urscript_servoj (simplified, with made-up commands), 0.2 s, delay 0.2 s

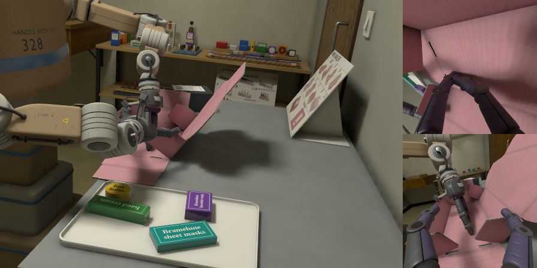R joints 45 31 -33 71 -69 33 124, 446 -93 878, 4 99 -11, 97 -6 -22, 120, tips 0 -67 146, 0 70 145. L joints 82 11 -90 91 -56 -18 69, 435 -28 789, 24 -46 -85, 10 89 -45, 0, tips 0 -26 137, 0 -33 156. Torso joints 406. Base. Camera 708 -1078 1212, -12 93 -33, 98 17 10
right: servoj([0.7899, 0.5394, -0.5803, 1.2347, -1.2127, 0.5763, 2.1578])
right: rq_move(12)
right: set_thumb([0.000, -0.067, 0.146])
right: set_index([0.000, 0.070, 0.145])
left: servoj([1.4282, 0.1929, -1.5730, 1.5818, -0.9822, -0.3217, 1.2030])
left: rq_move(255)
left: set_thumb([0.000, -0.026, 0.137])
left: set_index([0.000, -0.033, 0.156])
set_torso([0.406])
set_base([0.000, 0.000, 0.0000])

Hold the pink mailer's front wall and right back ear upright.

right: servoj([0.6300, 0.5730, -0.4921, 1.4165, -1.1860, 0.5260, 2.2064])
right: rq_move(40)
right: set_thumb([0.000, -0.068, 0.146])
right: set_index([0.000, 0.056, 0.149])
left: servoj([1.4279, 0.1690, -1.5881, 1.5501, -0.9989, -0.3215, 1.2025])
left: set_thumb([0.000, -0.033, 0.131])
left: set_index([0.000, -0.004, 0.151])
set_base([0.000, 0.000, -0.0001])
